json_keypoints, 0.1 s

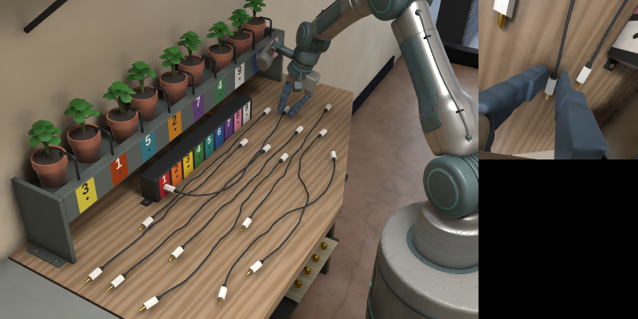R 584 -335 19, 29 4 -96, 95 11 29, 18. Base. Camera -8 1009 886, 39 -71 -58, -87 -49 1
{"arm": {"points": [549.8, -339.2, 133.7, 566.6, -336.7, 13.4, 602.3, -332.7, 24.3]}, "base": [0.0, 0.0, 0.000]}

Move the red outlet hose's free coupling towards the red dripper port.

{"arm": {"points": [551.3, -339.5, 128.3, 568.2, -337.1, 8.0, 603.9, -333.1, 19.0]}}
